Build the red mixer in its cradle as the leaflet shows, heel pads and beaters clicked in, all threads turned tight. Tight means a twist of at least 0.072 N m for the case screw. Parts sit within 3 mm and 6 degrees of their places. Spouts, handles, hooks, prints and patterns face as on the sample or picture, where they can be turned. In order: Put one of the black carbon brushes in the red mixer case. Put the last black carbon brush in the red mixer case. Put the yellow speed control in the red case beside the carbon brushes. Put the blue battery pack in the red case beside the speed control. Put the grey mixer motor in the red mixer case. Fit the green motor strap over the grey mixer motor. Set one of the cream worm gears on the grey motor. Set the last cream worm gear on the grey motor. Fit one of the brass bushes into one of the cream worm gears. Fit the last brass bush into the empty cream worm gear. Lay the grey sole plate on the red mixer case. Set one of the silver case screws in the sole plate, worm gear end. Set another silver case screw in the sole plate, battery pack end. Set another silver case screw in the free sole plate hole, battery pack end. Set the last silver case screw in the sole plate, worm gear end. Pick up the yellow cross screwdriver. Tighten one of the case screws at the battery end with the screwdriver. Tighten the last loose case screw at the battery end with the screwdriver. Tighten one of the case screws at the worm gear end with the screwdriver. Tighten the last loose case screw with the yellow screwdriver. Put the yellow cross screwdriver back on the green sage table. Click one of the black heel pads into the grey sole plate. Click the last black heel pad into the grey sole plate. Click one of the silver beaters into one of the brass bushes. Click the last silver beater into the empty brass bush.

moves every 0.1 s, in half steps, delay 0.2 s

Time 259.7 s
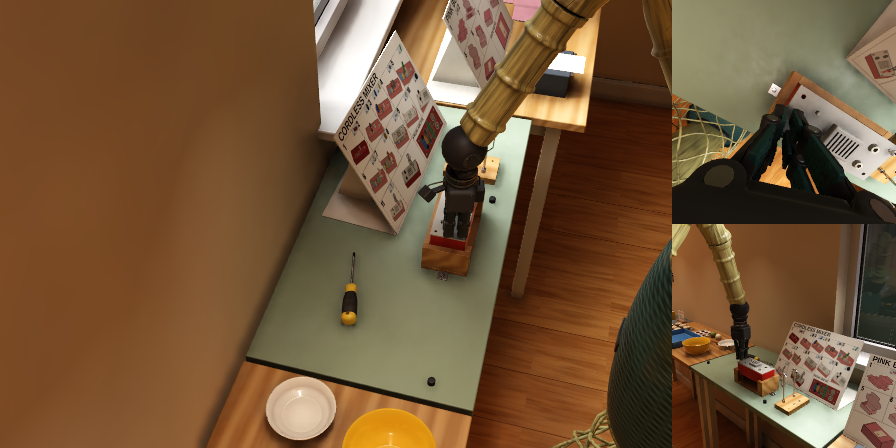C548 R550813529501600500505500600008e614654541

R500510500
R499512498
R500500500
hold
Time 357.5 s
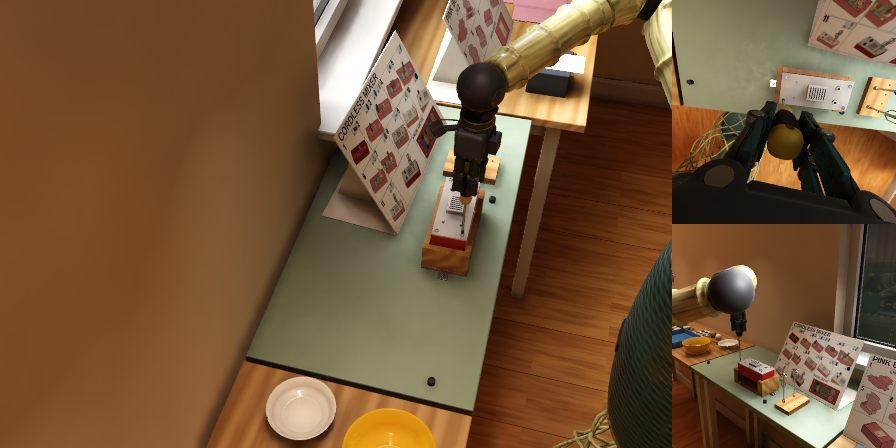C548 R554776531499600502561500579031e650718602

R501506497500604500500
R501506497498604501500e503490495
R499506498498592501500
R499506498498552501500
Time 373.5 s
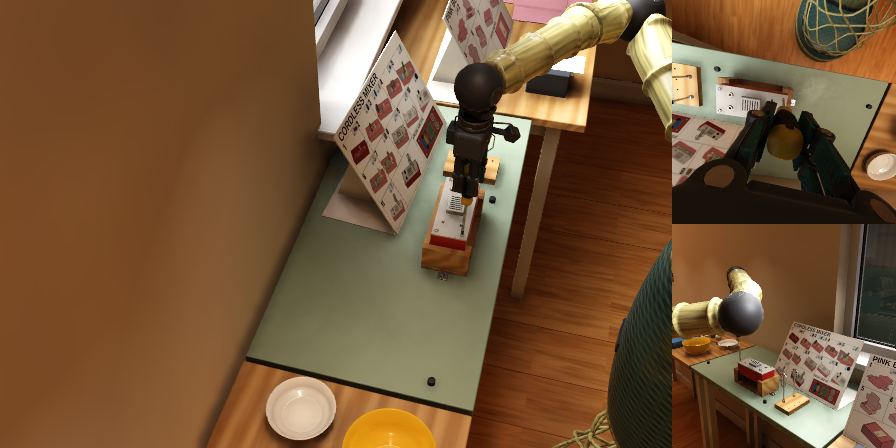C548 R553776531500600500449500414031e645734606

R499506498500606500500
R497506499500608500500e504492499
R498506501500608500500
R498506501500606500500e504494499
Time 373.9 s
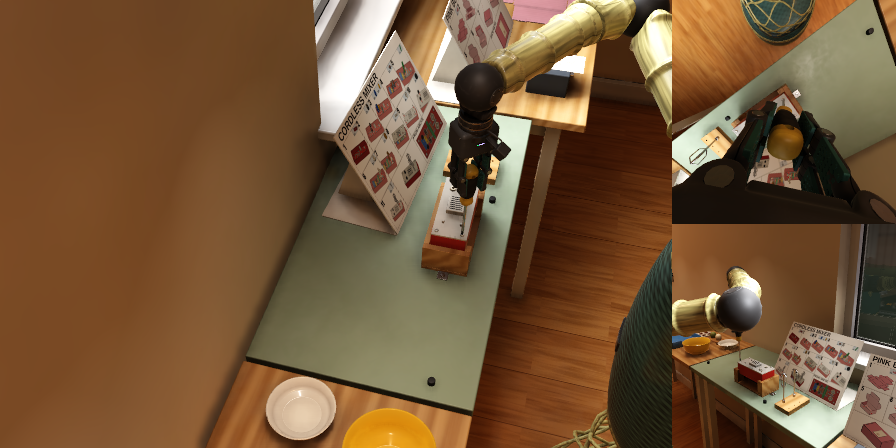C548 R553776531500600500403499474031e646731605

R500506500500606500500
R500506500502608499500e504490499
R500506500502608499500
R500506500500606500500e503490497
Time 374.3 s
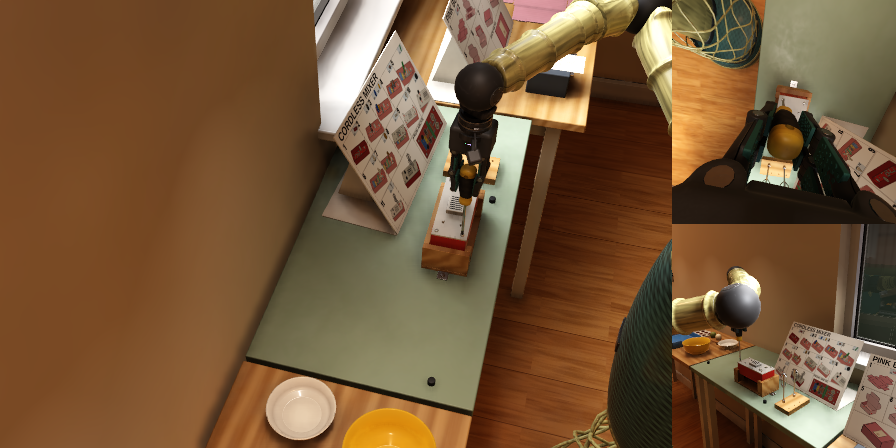C548 R553776531499600500418499558031e647728605

R500506500500606500500
R500506500500606500500e501488496
R500506500499608498500
R500506500499608498500e501490497
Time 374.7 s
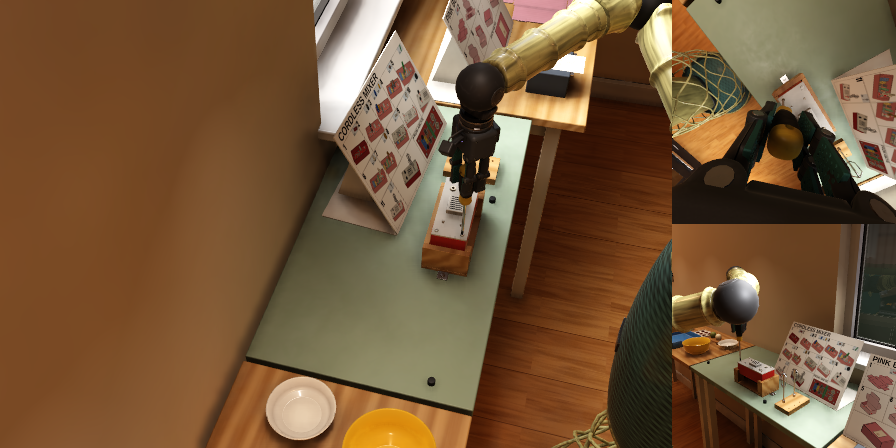C548 R553776531498600500473499596031e648726604

R502506499500606500500
R502506499500606500500e501490496
R502506499499608498500
R500506500499608498500e501486496
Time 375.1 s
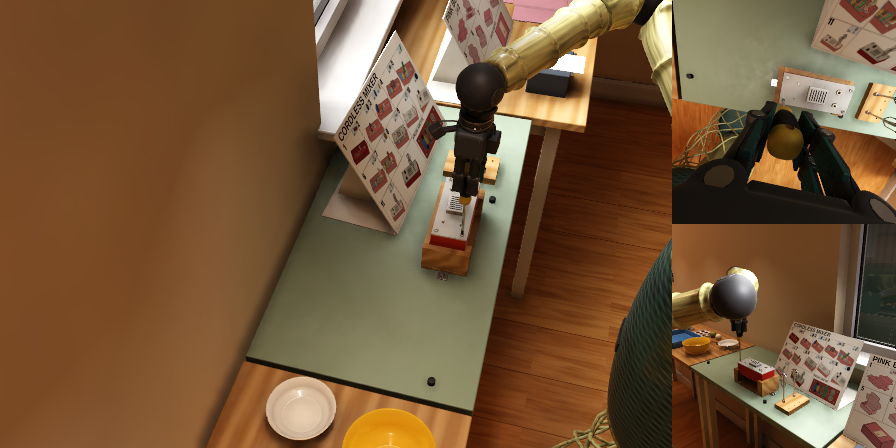C548 R553776531498600501548500588031e649723604

R501506497502606499500
R501506497502606499500e501486496
R501506497500606500500
R500506500500588500500e501492497
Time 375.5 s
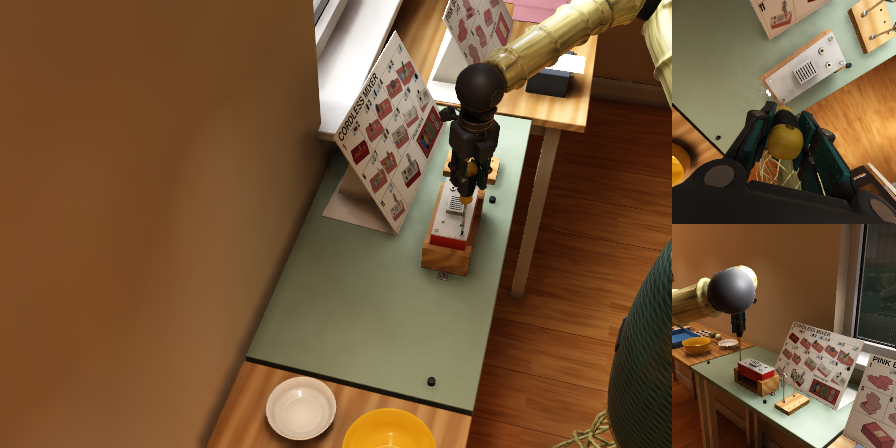C548 R554776531499600502596500529031e649719603

R500506500500548500500
hold
hold
R499498498500504500500
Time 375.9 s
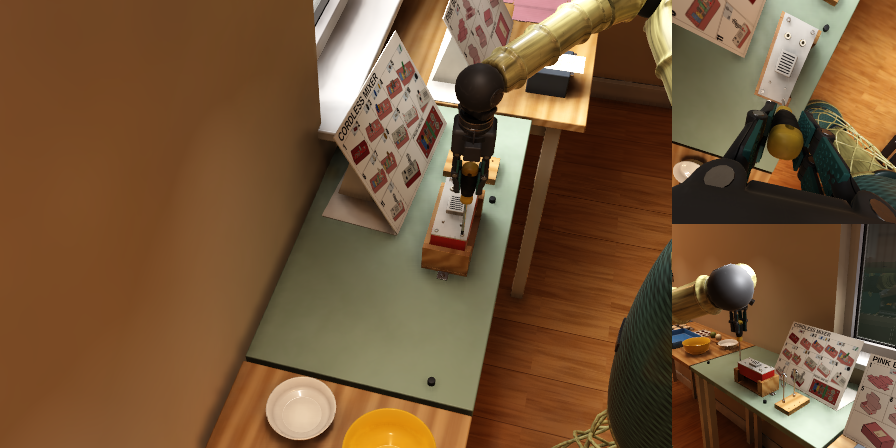C548 R554776531500600501598500480031e650717602

R499492498500500500500
R499490498500464500500
R499492498500422500500e499512504
R500498500500400500500e498518507
